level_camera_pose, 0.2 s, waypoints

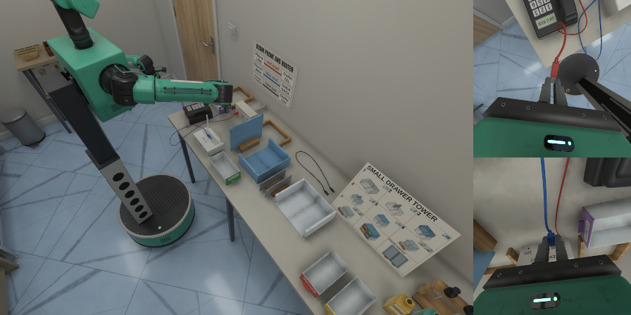R -83 1092 1297, 25 96 16, -53 0 85, 13. L -508 975 1340, 17 98 -1, -10 0 -100, 7. Base. Camera 1190, -1 77 63, 100 2 0
R479773574525596516447500585013 L373744585517598499490500400007 B500500500

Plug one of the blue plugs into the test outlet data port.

R489780572525596516445500584000 L373744585517599499490500400000
